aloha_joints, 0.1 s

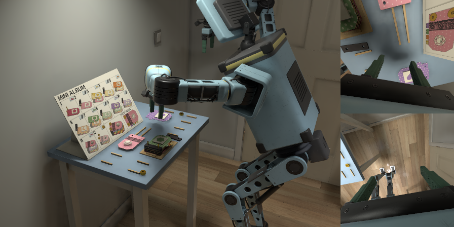R joints 12 137 32 108 -46 81 -144, 439 -305 286, 0 0 -100, 0 -100 0, 110. L joints 134 52 -105 114 92 -78 -55, 489 237 87, 8 -3 -100, 89 -45 9, 63. Torso joints 356. Base. Camera -253 1552 813, 41 -80 -44, -89 -45 0
[2.343, 0.900, -1.841, 1.991, 1.610, -1.369, -0.967, 0.57, 0.216, 2.392, 0.553, 1.891, -0.810, 1.420, -2.515, 1.00, 0.356, 0.000, 0.000, 0.000]

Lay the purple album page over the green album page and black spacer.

[2.315, 0.831, -1.812, 1.940, 1.625, -1.341, -1.246, 0.57, 0.215, 2.392, 0.553, 1.891, -0.810, 1.419, -2.515, 1.00, 0.356, 0.000, 0.000, 0.000]
